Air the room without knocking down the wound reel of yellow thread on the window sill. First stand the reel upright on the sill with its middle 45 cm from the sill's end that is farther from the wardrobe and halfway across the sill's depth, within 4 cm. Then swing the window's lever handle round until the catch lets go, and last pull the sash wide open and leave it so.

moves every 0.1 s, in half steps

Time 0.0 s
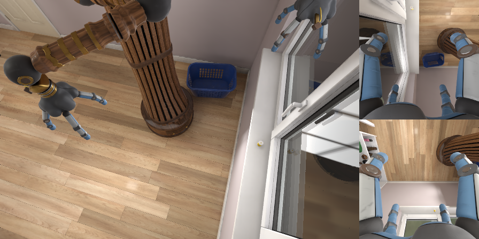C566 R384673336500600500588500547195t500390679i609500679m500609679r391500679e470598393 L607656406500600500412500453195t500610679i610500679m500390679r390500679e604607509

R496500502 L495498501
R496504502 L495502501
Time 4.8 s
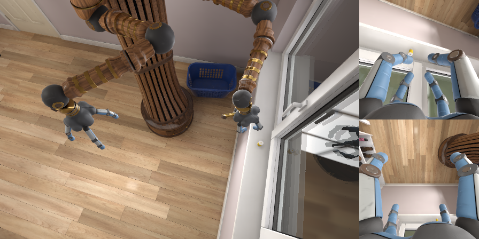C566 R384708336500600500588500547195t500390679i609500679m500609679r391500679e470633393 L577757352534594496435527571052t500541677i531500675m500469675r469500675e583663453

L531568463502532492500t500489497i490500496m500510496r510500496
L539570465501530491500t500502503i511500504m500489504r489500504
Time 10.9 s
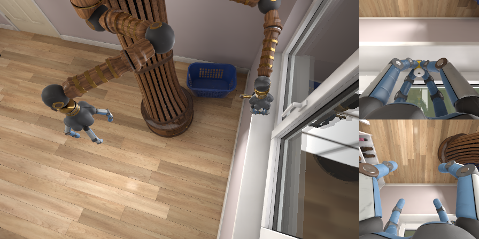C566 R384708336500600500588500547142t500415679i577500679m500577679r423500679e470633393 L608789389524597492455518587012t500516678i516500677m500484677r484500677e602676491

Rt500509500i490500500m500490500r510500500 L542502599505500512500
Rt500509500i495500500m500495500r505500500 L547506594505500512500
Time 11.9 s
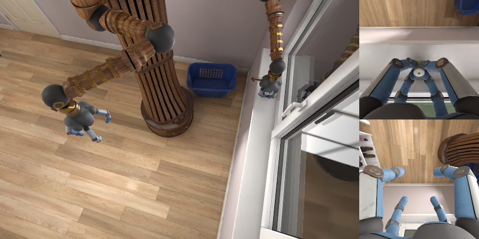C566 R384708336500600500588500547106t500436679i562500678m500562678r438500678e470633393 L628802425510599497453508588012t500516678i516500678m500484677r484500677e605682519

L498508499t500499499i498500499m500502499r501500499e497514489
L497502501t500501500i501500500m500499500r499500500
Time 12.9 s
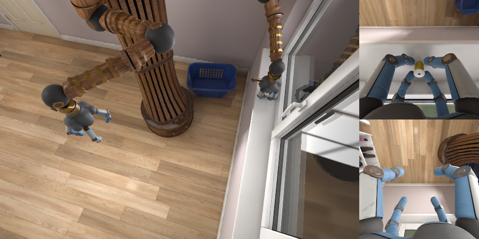C566 R384708336500600500588500547109t500436679i564500678m500564678r436500678e470633393 L628803425511599497453508588042t500531679i531500678m500469678r470500678e605683518

R495500501
R494500503
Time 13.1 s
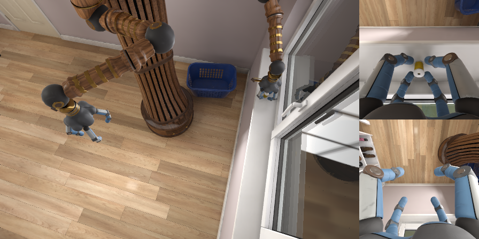C566 R384708337500600500588500547109t500436679i564500678m500564678r436500678e470633393 L628803425511599497453508588046t500533679i532500679m500467678r468500678e605683518

hold
Lr499500500
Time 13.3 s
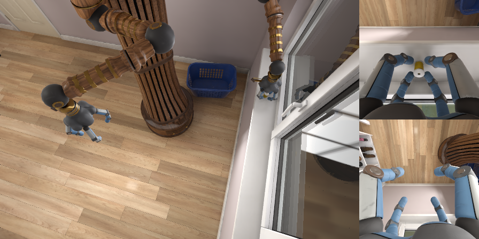C566 R383708337500600500588500547109t500436679i564500678m500564678r436500678e470633393 L628803425511599497453508588047t500533679i533500679m500467678r467500679e605683518

hold
hold
R490498501497502505500t500505500i495500500m500495500r505500500 L495486501t500504500i505500500m500496500r496500500
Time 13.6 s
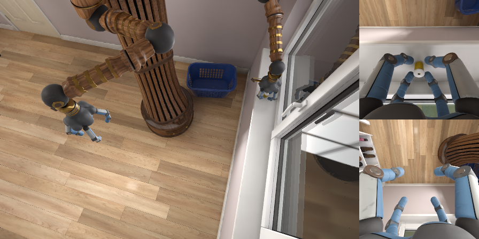C566 R383708337499600500588501547109t500436679i564500678m500564678r436500678e470633393 L628803425510599497453508588047t500533679i533500679m500467678r467500679e605683518

R484498500496502511500t500511500i489500500m500489500r511500500 L492472502
R479498500493502519500t500512500i489500500m500489500r511500500 L491460504i504500500
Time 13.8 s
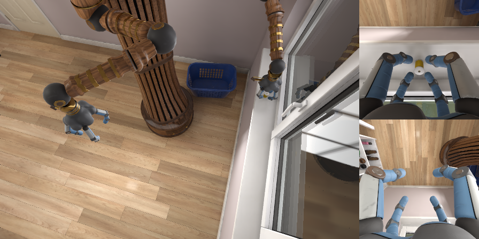C566 R381707336494600498588507546095t500443679i558500678m500558678r442500678e471635394 L628800425511599497453508588053t500537679i537500679m500464678r464500679e605681519

R473496498492502525500t500512500i489500500m500489500r511500500 L488452505
R472488496489502531500t500512500i489500500m500489500r511500500 L480438507
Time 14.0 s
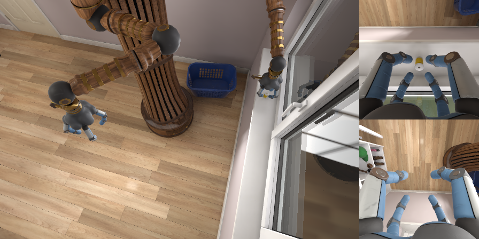C566 R378707336483598494588517545082t500450679i552500678m500552678r448500678e475639396 L626794426511599496453508588054t500537679i537500679m500463678r463500679e606677520

R475482492487500534500t500512500i489500500m500489500r511500500 L469428510
R478476490484498535500t500511500i489500500m500489500r511500500 L453428514
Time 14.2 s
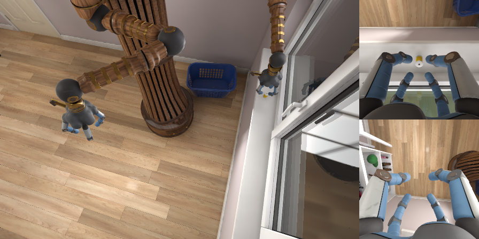C566 R376705335474596491585527544071t500456679i547500678m500547678r453500678e479645400 L624788426511599496453508588054t500537679i537500679m500463678r463500679e606672523

R481470489485498533500t500505500i491500500m500491500r509500500 L435432520e501466522
R486466487485496533500t500503500i496500500m500496500r504500500 L426440524e500466523
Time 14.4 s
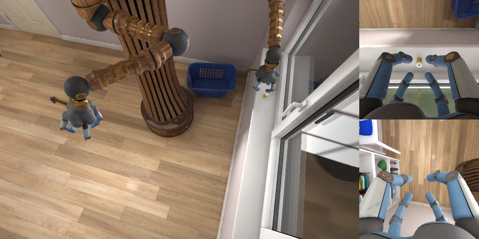C566 R374700333459590484579544543059t500461679i540500678m500540678r460500678e483651405 L615779429511599496453509588054t500537679i537500679m500463678r463500679e606667527

R492462486484494535500i501500500m500501500r499500500 L424446523e499470518
R499458486483494534500t500508498i492500497m500492497r508500497 L433454519e499474513
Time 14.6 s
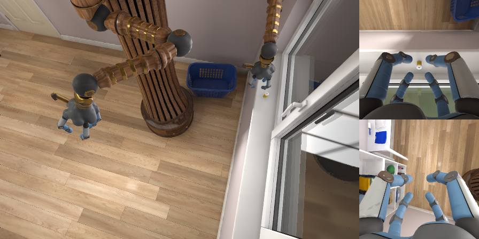C566 R373696331449583477572556541058t500462679i540500678m500540678r460500678e487658410 L607773431511599496453509588054t500537679i537500679m500463678r463500679e606663530

R505454484484492532500t500501500i498500500m500498500r502500500 L444464516
R509452484484492532500t500505498i492500498m500492498r508500498 L460474514
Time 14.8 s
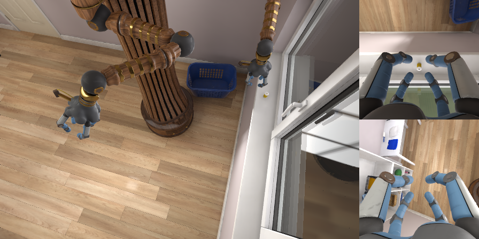C566 R374690329440574470563567540051t500466678i536500677m500536677r464500677e489665415 L602770433511599496453508588054t500537679i537500679m500463678r463500679e606660531

R514452485484492532500t500497501i502500502m500502502r498500502 L472480509
R520450486484490532500t500497501 L484490504
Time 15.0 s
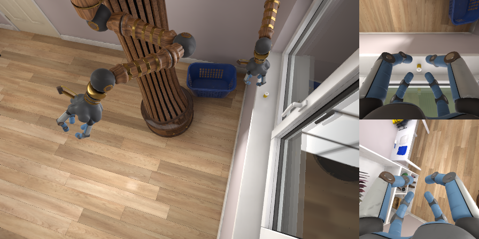C566 R376684327433564464553576537050t500465678i535500678m500535678r465500678e491672420 L600768434511599496453508588054t500537679i537500679m500463678r463500679e606658532

R524448486483490534500
R528448488484490532500 L496498500
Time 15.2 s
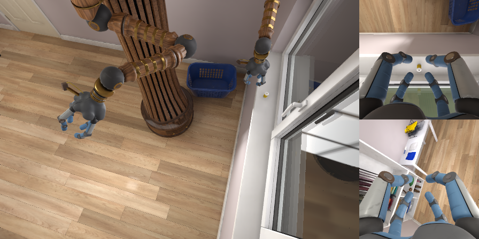C566 R379678325427553457541585534055t500463679i537500679m500537679r463500679e493680426 L600769434511599497453508588054t500537679i537500679m500463678r463500679e606658532

R532446489482490531500
R537446489482488531500
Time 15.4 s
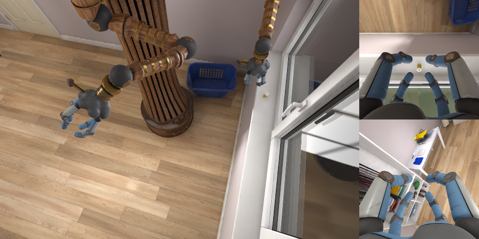C566 R383671324423541451530591529055t500463679i537500679m500537679r463500679e493688431 L600768434511599497453508588054t500537679i537500679m500463678r463500679e606658532

R542446492482488531500
R547446495480488530500
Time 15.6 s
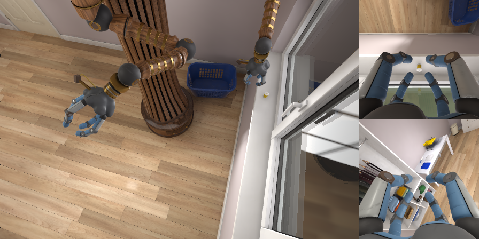C566 R389665322422528445518595524055t500463679i537500679m500537679r463500679e492696435 L600768434511599497453508588054t500537679i537500679m500463678r463500679e606658532

R550446497480488530500
R554446499480488530500
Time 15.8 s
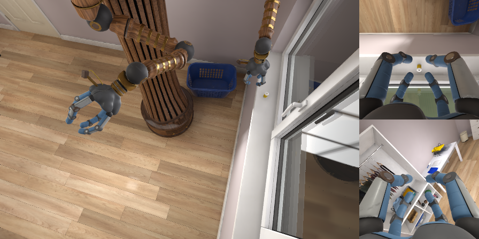C566 R395658322422515440506598517055t500463679i537500679m500537679r463500679e490704440 L600768434511599497453508588054t500537679i537500679m500463678r463500679e606658532

R557448501480488530500
R562448504479488527500
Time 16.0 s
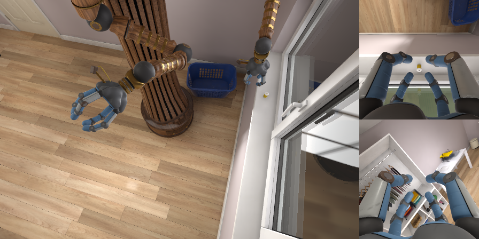C566 R402652322424502435494599510055t500463679i537500679m500537679r463500679e487712443 L600768434510599497453508588054t500537679i537500679m500463678r463500679e606658532

R566448506479486527500
R570448511478486529500
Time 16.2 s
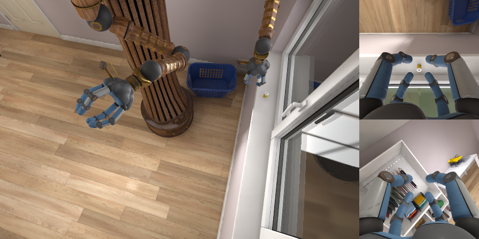C566 R411646323428489432484599501055t500463679i537500679m500537679r463500679e484719446 L600768434510599497453508588054t500537679i537500679m500463678r463500679e606658532

R573450514478486529500
R576454516479486527500
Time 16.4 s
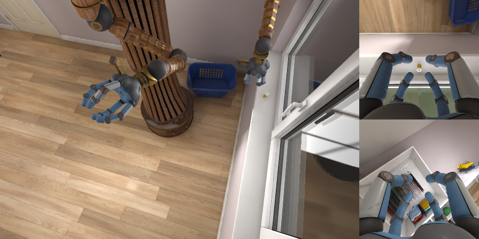C566 R417641324432479430476597494055t500463679i537500679m500537679r463500679e480726448 L600768434510599497453508588054t500537679i537500679m500463678r463500679e606658532

R577456519479486527500
R580456521478486526500
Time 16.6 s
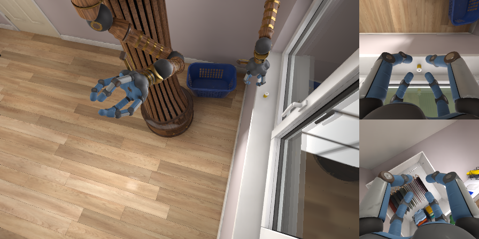C566 R429635326440464428465592483055t500463679i537500679m500537679r463500679e476732450 L600768434510599497453508588054t500537679i537500679m500463678r463500679e606658532

R583458525478486526500
R583460528478484526500
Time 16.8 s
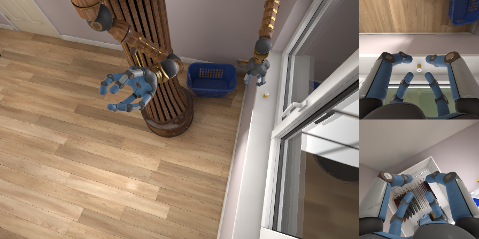C566 R437631329446455429459588476055t500463679i537500679m500537679r463500679e471738450 L600768434510599497453508588054t500537679i537500679m500463678r463500679e606658532

R586462531478484526500
R586466536479484527500
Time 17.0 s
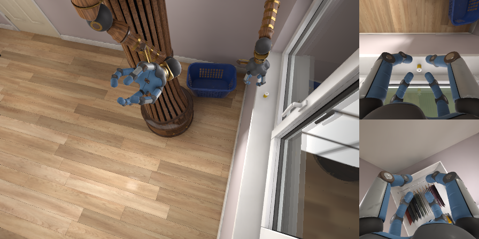C566 R450625333458442430451579464055t500463679i537500679m500537679r463500679e466743450 L600768434510599497453508588054t500537679i537500679m500463678r463500679e606658532

R587470537479484527500
R586474539479484525500
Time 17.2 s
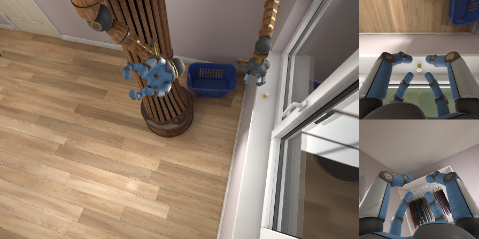C566 R461622337468433432446571455055t500463679i537500679m500537679r463500679e462747449 L600768434510599497453508588054t500537679i537500679m500463678r463500679e606658532

R585476540479484525500
R585480540480484526500
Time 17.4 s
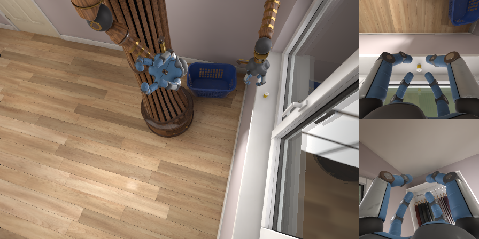C566 R471619342479426436442562447055t500463679i537500679m500537679r463500679e458750448 L600768434511599497453508588054t500537679i537500679m500463678r463500679e606658532

R586484543480486526500
R587488546479486527500
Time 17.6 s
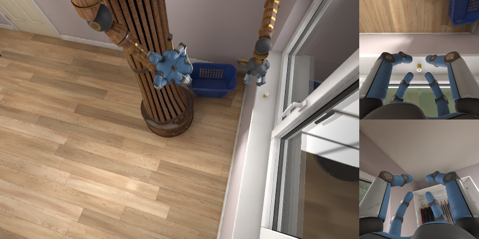C566 R482618347489420441440553440055t500463679i537500679m500537679r463500679e454753446 L600768434511599497453508588054t500537679i537500679m500463678r463500679e606658532

R584490547479484527500
R584494547480484526500
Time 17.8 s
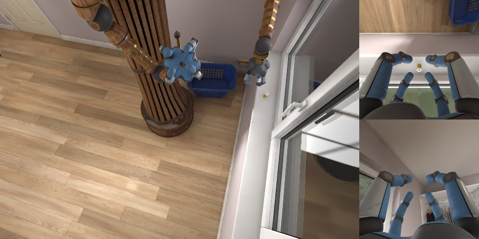C566 R493617352501416446439542433055t500463679i537500679m500537679r463500679e450755444 L600768434510599497453508588054t500537679i537500679m500463678r463500679e606658532

R586498548482484527500
R586504548482486527500
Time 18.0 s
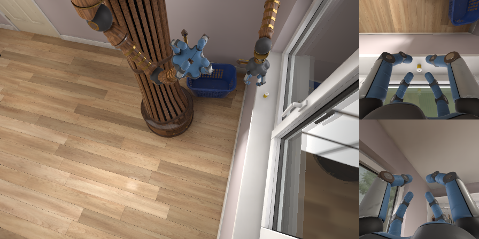C566 R501617356509414450439535429055t500463679i537500679m500537679r463500679e447757441 L600768434511599497453508588054t500537679i537500679m500463678r463500679e606658532

R583506548481486528500
R584512547483486529500
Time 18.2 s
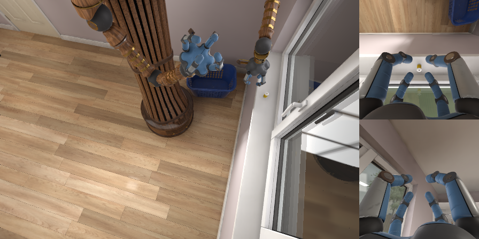C566 R514619363524412458440521423055t500463679i537500679m500537679r463500679e443758437 L600768434510599497453508588054t500537679i537500679m500463678r463500679e606658532

R582516546483486529500
R581522547483486529500
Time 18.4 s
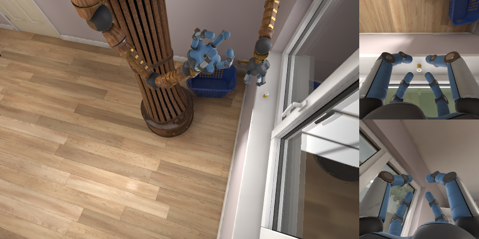C566 R524621368535413465443510419055t500463679i537500679m500537679r463500679e440758433 L600768434511599497453508588054t500537679i537500679m500463678r463500679e606658532

R581528545484488532500
R580532542484488532500
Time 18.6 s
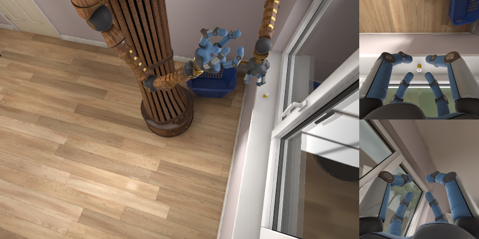C566 R534625374546416471446499416055t500463679i537500679m500537679r463500679e437759429 L600768434511599497453508588054t500537679i537500679m500463678r463500679e606658532

R578536541484488532500
R577546535484490535500
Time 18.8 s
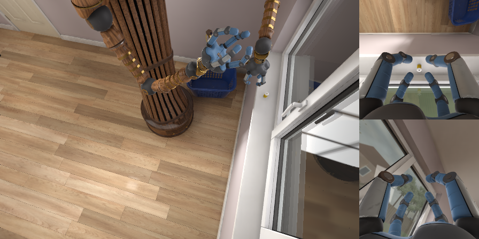C566 R541629377554419477449490415055t500463679i537500679m500537679r463500679e434758423 L600768434511599497453508588054t500537679i537500679m500463678r463500679e606658532

R572550531486490536500
R567552528486492536500
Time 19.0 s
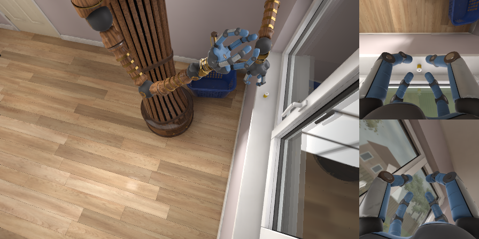C566 R553637382568428484455477414055t500463679i537500679m500537679r463500679e430757417 L600768434511599497453508588054t500537679i537500679m500463678r463500679e606658532

R565558524486494536500
R562562517488494537500 L496498502
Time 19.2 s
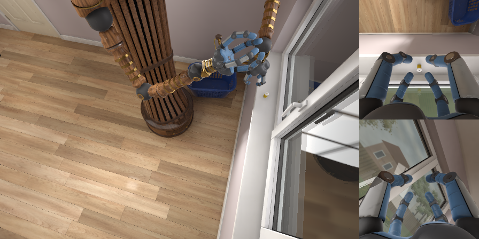C566 R561645384577437488460468414055t500463679i537500679m500537679r463500679e428755412 L600768434511599497453508588054t500537679i537500679m500463678r463500679e606658532

R556566512490496538500
R548570505490498538500e479468444
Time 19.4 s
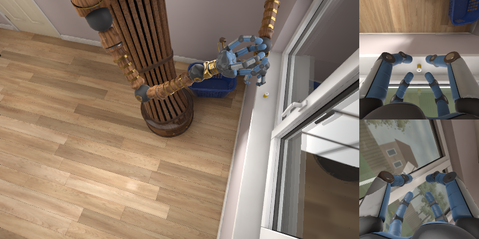C566 R567653385585448491466460415055t500463679i537500679m500537679r463500679e426753408 L600768434511599497453508588054t500537679i537500679m500463678r463500679e606658532

R545572498490498538500e481468445
R538574490490500538500e489472455
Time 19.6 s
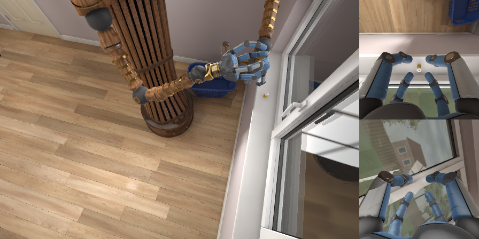C566 R573662385591460493473452417055t500463679i537500679m500537679r463500679e424751403 L600768434511599497453508588054t500537679i537500679m500463678r463500679e606658532

R533576487490502538500e493476464
R526576483492506537500e497478470
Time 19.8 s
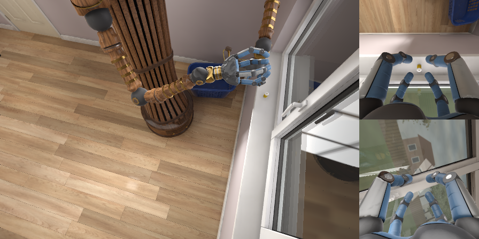C566 R577672383596473493478446419055t500463679i537500679m500537679r463500679e423749400 L600768434511599497453508588054t500537679i537500679m500463678r463500679e606658532

R522576478492506537500e501480475
R516576472492508537500e505482480
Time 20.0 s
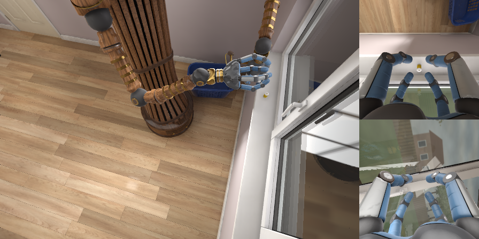C566 R579679381598483491482442420055t500463679i537500679m500537679r463500679e423747398 L600769434511599497453508588054t500537679i537500679m500463678r463500679e606658532

R512574468495510536500e508482482
R508568466496512535500e513482482
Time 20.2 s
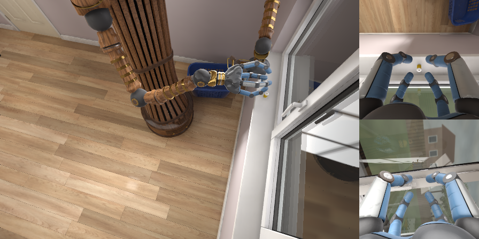C566 R581690376599499486489437423055t500463679i537500679m500537679r463500679e423746396 L600768434511599497453508588054t500537679i537500679m500463678r463500679e606658532

R506562466494514534500e519478483
R506556466494516534500
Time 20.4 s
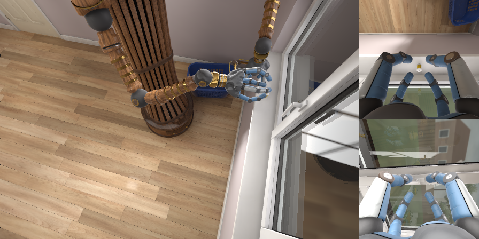C566 R582697372598511481493434425055t500463679i537500679m500537679r463500679e424744395 L600768434511599497453508588054t500537679i537500679m500463678r463500679e606658532

R507552467495516532500
R515556462497514526500
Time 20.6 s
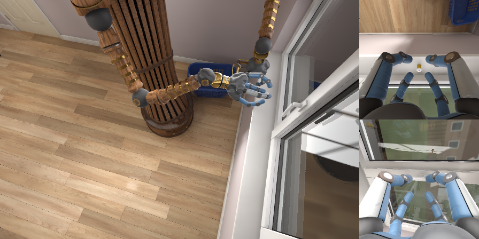C566 R584704368595521475496432426055t500463679i537500679m500537679r463500679e427742394 L600768434511599497453508588054t500537679i537500679m500463678r463500679e606658532

R525560457498510515500
R548556454499504506500
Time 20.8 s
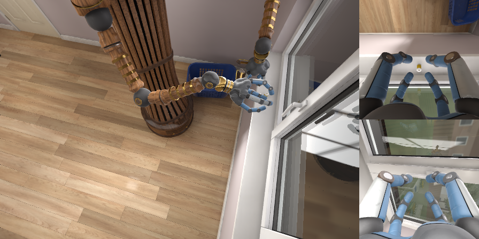C566 R588711362593525472497432427055t500463679i537500679m500537679r463500679e429741393 L600768434511599497453508588054t500537679i537500679m500463678r463500679e606658532

R569548457e545460487
R581536464e558450488
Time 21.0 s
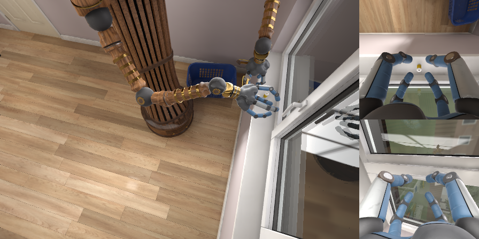C566 R597716357593526472497432427055t500463679i537500679m500537679r463500679e433737392 L600768434511599497453508588054t500537679i537500679m500463678r463500679e606658532

R585526473500500500500e569448494
R573518482e564452500
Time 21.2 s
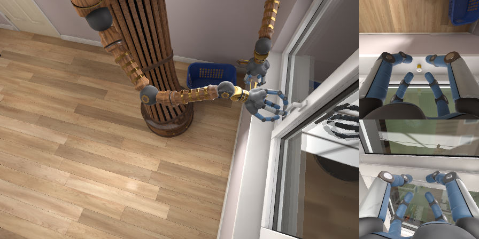C566 R607719354592526472498432427055t500463679i537500679m500537679r463500679e440732391 L600769434511599497453508588054t500537679i537500679m500463678r463500679e606658532

R555510486e554458503
R536504491e540468503
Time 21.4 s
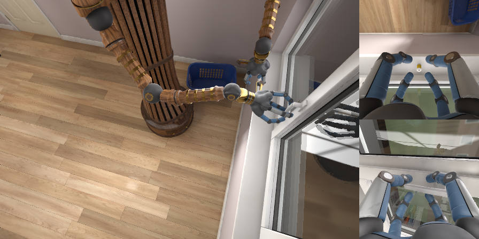C566 R612721353592526472498432427055t500463679i537500679m500537679r463500679e446727392 L600769434510599497453508588054t500537679i537500679m500463678r463500679e606658532

R521502496e529476503
Re518484501
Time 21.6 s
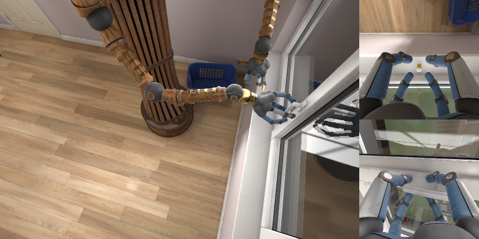C566 R614721352592526472497432427055t500463679i537500679m500537679r463500679e448726392 L600768434511599497453508588054t500537679i537500679m500463678r463500679e606658532

R499496502
hold
hold
